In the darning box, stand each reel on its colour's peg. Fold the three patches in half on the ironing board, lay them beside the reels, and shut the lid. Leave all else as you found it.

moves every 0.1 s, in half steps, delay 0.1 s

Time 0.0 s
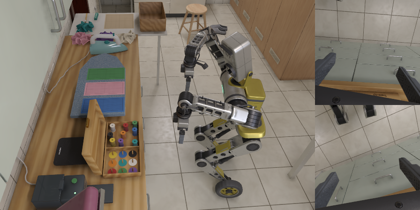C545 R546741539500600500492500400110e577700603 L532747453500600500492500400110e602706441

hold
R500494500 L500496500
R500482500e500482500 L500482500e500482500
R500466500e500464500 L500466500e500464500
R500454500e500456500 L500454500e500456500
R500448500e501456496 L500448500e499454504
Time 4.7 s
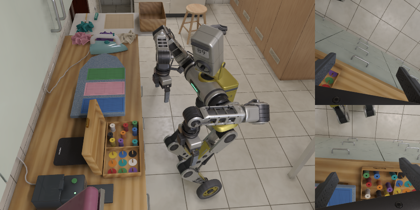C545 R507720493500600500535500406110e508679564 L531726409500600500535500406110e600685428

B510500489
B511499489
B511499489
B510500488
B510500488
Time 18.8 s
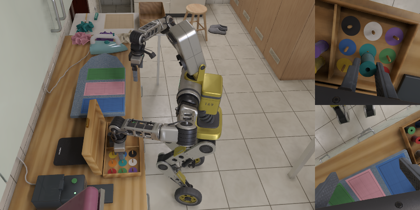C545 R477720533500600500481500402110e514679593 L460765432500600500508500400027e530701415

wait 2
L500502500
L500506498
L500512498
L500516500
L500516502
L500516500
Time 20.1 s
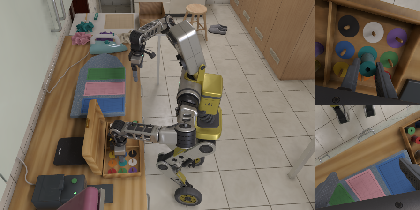C545 R477720533500600500481500402110e514679593 L460770432500600500508500400027e529703414

hold
L500508500
L500516500
L500518500
L500516500
L500510500
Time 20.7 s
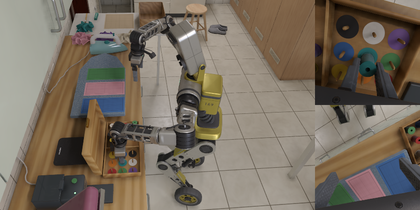C545 R477720533500600500481500402110e514679593 L460773432500600500508500400027e529704413

L500504500
hold
hold
L500500500500500500513
hold
hold
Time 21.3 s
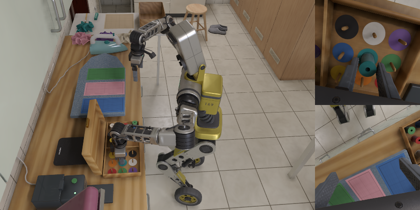C545 R477720533500600500481500402110e514679593 L460774432500600500508500400040e528705413

hold
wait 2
L500488500
L500472500e504484507
L500460502
L500456508
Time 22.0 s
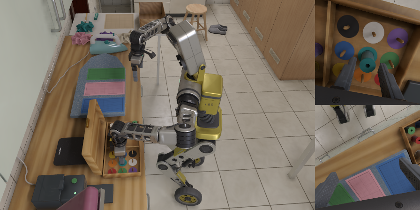C545 R477720533500600500481500402110e514679593 L460770432500600500508500400040e529703414

L498466526
L493482546
L491494560
L490498565
L491500568
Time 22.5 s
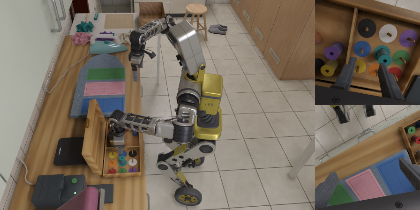C545 R477720533500600500481500402110e514679593 L459764443500600500508500400040e526699416

L490502565e468474527
L491508560e470476528
L492516548
L495530528
L500538510
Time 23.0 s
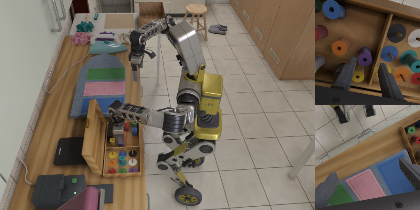C545 R477720533500600500481500402110e514679593 L456766458500600500508500400040e517693423

L501534502
L500524500
L500512500
hold
hold
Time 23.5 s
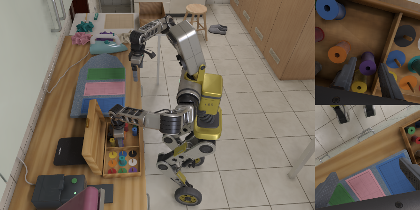C545 R477720533500600500481500402110e514679593 L456773459500600500508500400040e515695423

hold
L500500500500500500483
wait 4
L500500500500500500496
hold
hold
L500486500
L500472500
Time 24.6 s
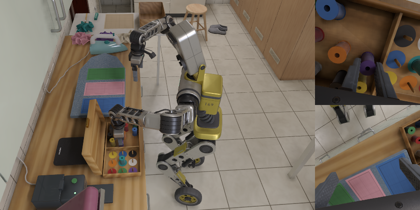C545 R477720533500600500481500402110e514679593 L456773459500600500508500400026e515695423

L500458500
L500450498
L503450488
L510458478
L518476461
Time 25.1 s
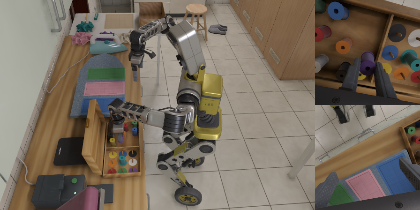C545 R477720533500600500481500402110e514679593 L457762458500600500508500400026e518693423

L524494446e542518473
L528502439
L528500439
L528500439
L528500437
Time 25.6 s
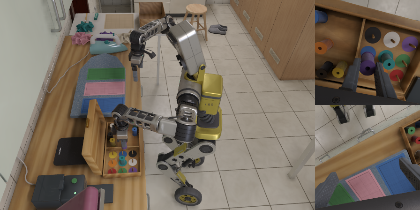C545 R477720533500600500481500402110e514679593 L463759444500600501508501400026e530699416

L528500437
L528500439
L528500439e541496502
L527502441
L519508455
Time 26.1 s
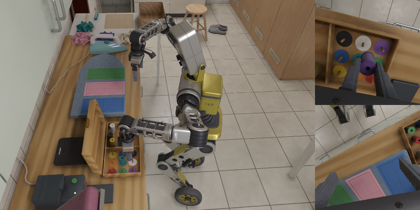C545 R477720533500600500481500402110e514679593 L471759427500600500508500400026e542702414

L513518472
L505522487
L501520496
hold
hold
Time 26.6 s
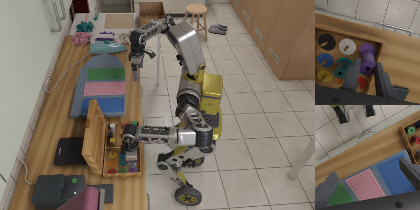C545 R477720533500600500481500402110e514679593 L474763420500600500508500400026e546702413

hold
L500504500
L500508502
L500512502
L500514500
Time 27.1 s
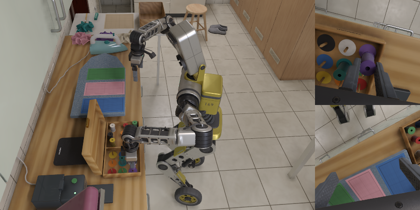C545 R477720533500600500481500402110e514679593 L474765420500600500508500400026e546703413

L500516500
L500518500
L500520500
L500520500
L500518500
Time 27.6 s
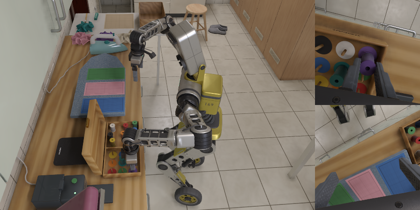C545 R477720533500600500481500402110e514679593 L474770420500600500508500400026e545704413

L500514500
L500510500
L500506500
L500504500
hold
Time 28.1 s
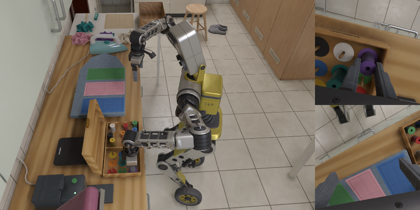C545 R477720533500600500481500402110e514679593 L474773420500600500508500400026e544704412

hold
hold
L500500500500500500515
hold
hold
hold
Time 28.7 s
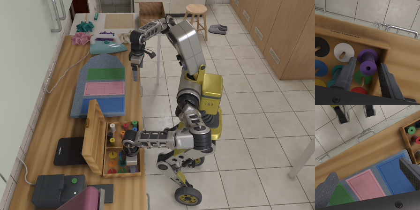C545 R477720533500600500481500402110e514679593 L474773420500600500508500400040e544705412

hold
hold
L500488500
L500474500
L497462503500502500500
L491460510500504500500
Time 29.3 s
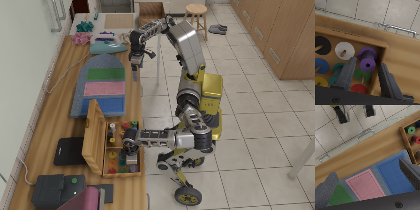C545 R477720533500600500481500402110e514679593 L474769420500600500508500400041e545704413

L482472524500512500500
L471486540500518500500
L465496549500522500500
L462500554500524500500e448516495
L462502554500524500500e445514499
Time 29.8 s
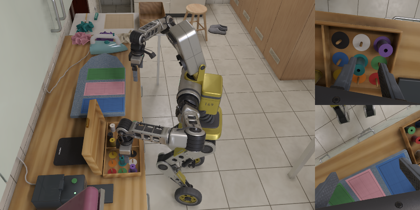C545 R477720533500600500481500402110e514679593 L467764430500600500493500400041e538706412

L462500554502524500500e446512501
L462500554502524500500
L462500554500524500500
L462500554500524500500
L460500554501524502500
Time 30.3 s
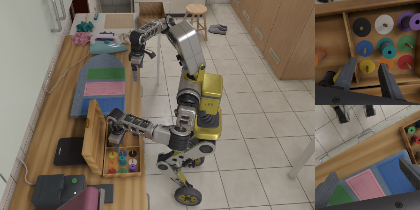C545 R477720533500600500481500402110e514678593 L457764444501600499470500404041e523707413

L460498554501524502500
L462500552502524500500
L468512546500522500500
L475524535500516502500
L487534519501508502500
